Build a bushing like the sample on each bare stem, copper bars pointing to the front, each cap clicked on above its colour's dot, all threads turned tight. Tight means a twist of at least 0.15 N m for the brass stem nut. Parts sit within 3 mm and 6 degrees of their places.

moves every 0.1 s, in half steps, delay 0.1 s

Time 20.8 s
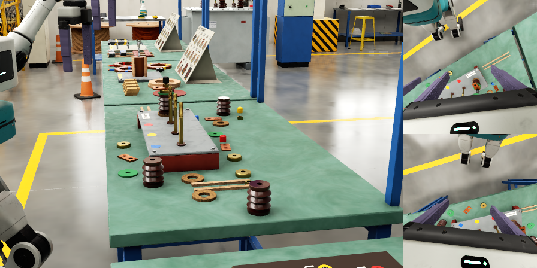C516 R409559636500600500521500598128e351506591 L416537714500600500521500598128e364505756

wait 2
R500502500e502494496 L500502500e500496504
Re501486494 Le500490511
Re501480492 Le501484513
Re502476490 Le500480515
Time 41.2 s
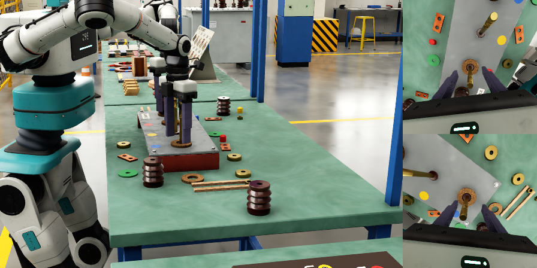C516 R480606609501600500560500420074e433510554 L474595679501600499419500442074e461521755

R454498395499492502500e425524411 L514404558e462468542
R454500400499492502500e426538418 L524432586502498501500
R462500416499494502500e433538434 L534462608502496501500
R472496438e448532454 L542486619502496501497
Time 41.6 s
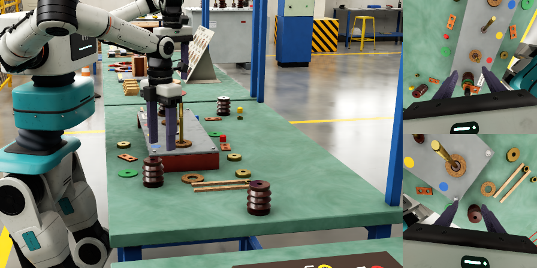C516 R471605586501600501564500423071e416516535 L478576694500600499420500441074e451518767

R483500460497498501500 L550502622
R492504479 L552512621503498499500
R497504492 L558518619503496499500
R499502497499500502500 L561522616
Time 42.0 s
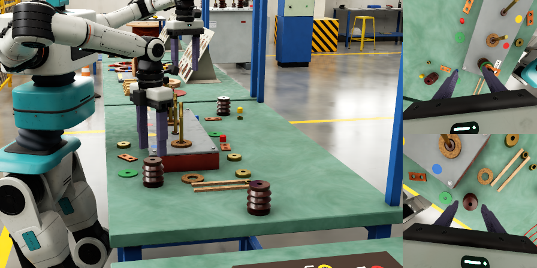C516 R467605579501600500565500424071e411519531 L488576721500600499421499439074e441526779

L565528611502498501500
L571532609503496499500
L575540604e503504499
L575546598503498499500e515504491
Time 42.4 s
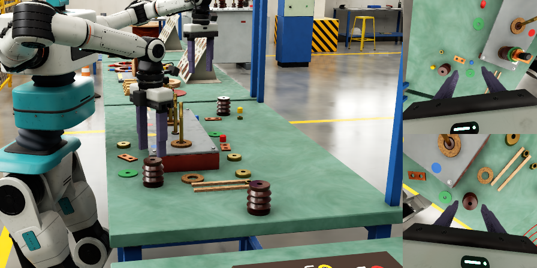C516 R467606578500600500565500424071e411519531 L503582745499600499422499437071e439530781

L577556588503498499500e528508481
L574570576
L559576556503498497500
L539574536
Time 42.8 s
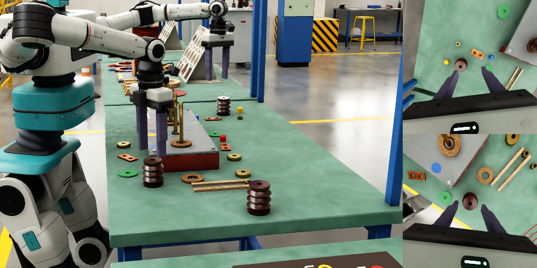C516 R467606578500600500565500424071e411519531 L519595763499600498423498436071e446532776

L520556520
L509536508
L504518502
hold
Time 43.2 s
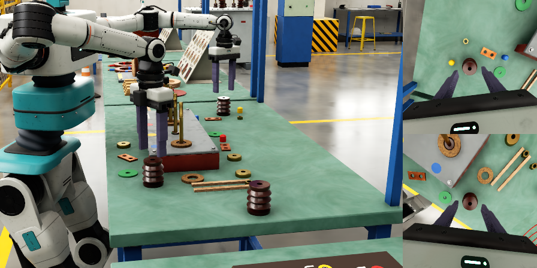C516 R467606578500600500565500424071e411519531 L522605766500600499423499436071e448535775

hold
hold
R500512500 L500514500
R501528498 L500530500500498500500
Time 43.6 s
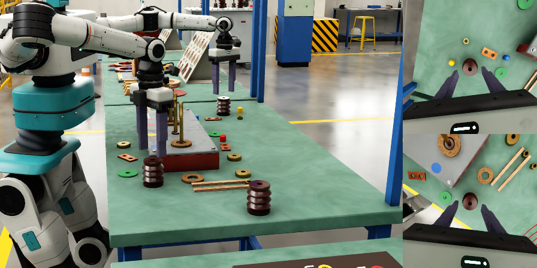C516 R467606578500600500565500424071e412520531 L522606766500600500423500436071e448535775

R500544500 L500546500
R500554500e512532497 L501554498
R500550500e511534496 L500550500
R501540498 L500540500
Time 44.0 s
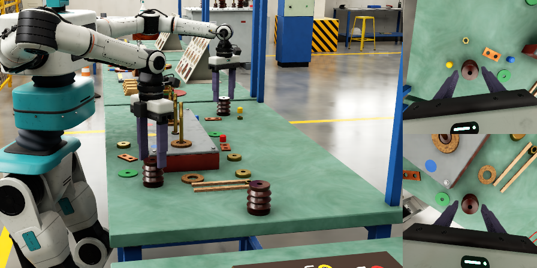C516 R467616578500600500565500424071e414526531 L522616766500600500424500435071e449539775

R500524500 L500524500
R500512500500500500477 L500512500500500500476
R500504500
L500502500
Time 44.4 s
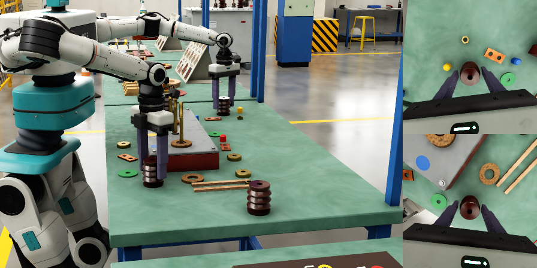C516 R468621578500600500565500424069e415527531 L522621766500600500424500435071e449540774

hold
hold
hold
R500498500 L500498500
R500486504 L496486494
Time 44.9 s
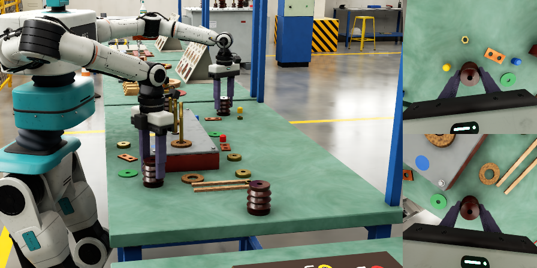C516 R467621578500600500565500424055e415527531 L522621766500600500424500435056e449540774

R502468510 L489468484
R508440521 L476444464501502498500
R513414536 L461428444
R517402551e519452526 L453420427500502500500
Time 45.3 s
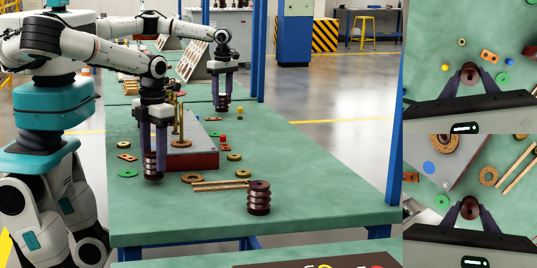C516 R469611582500600500565500424055e416522533 L519613760501600501424501436056e444537778

R519400561e531448539 L446420418
R523404569e533450545 L441426414499504502500
R524408571e535452550 L440430411
R525412574e535454554 L439432408497504503500
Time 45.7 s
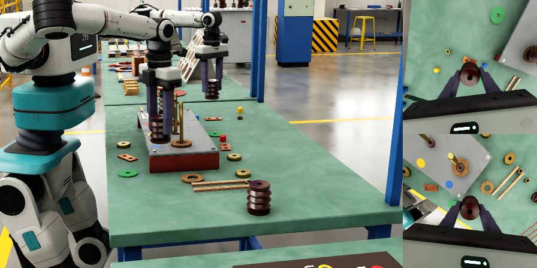C516 R473590596499600500565500424055e423511543 L507596742501600501422501437056e441532779

R525418574e534458558 L438436408
R521430563 L437442405499504502500
R515442550 L435444402
R511460531 L433448399499504502500e525458467
